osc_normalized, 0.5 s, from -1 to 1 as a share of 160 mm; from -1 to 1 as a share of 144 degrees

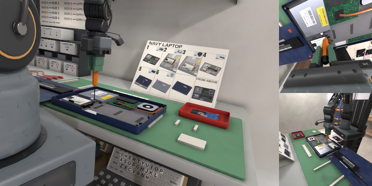R 417 201 151, 1 0 -100, 6 -100 0, 18. Base. Camera -6 -317 257, 78 57 -27, 62 -78 12

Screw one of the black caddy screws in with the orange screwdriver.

[0.016, 0.017, -0.010, 0.002, 0.001, -0.445, 0.82, 0.000, 0.000, 0.000]
